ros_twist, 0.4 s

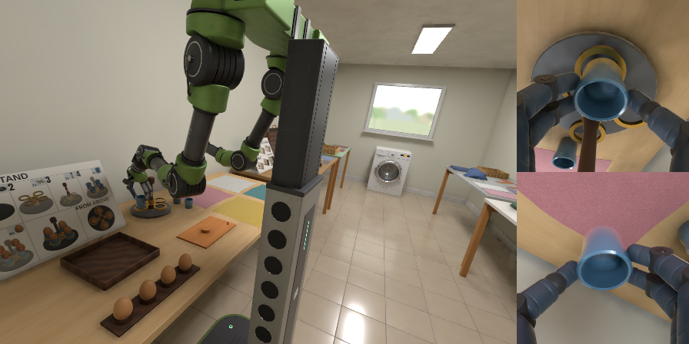R 654 -295 937, 16 16 -97, -71 70 0, 39, tips 0 -28 145, 12 29 146, -12 27 146. L 600 43 910, 2 -14 -99, 98 18 0, 39, tips 0 28 145, 12 -28 146, -12 -28 146. Base. Camera -336 763 1381, 42 -87 -26, -88 -46 11

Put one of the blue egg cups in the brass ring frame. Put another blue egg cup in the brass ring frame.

right_twist: {linear: {x: 0.000, y: 0.000, z: 0.000}, angular: {x: 0.00, y: 0.00, z: 0.00}}
right_gripper: {position: 0.024}
right_thumb: {thumb_x: 0.000, thumb_y: 0.000, thumb_z: 0.000}
right_index: {index_x: 0.000, index_y: 0.000, index_z: 0.000}
right_middle: {middle_x: 0.000, middle_y: 0.000, middle_z: 0.000}
left_twist: {linear: {x: -0.003, y: -0.001, z: -0.030}, angular: {x: 0.00, y: 0.00, z: 0.00}}
left_gripper: {position: 0.024}
left_thumb: {thumb_x: 0.000, thumb_y: 0.000, thumb_z: 0.000}
left_index: {index_x: 0.000, index_y: 0.000, index_z: 0.000}
left_middle: {middle_x: 0.000, middle_y: 0.000, middle_z: 0.000}
cmd_vel: {linear: {x: 0.000, y: 0.000}, angular: {z: 0.000}}
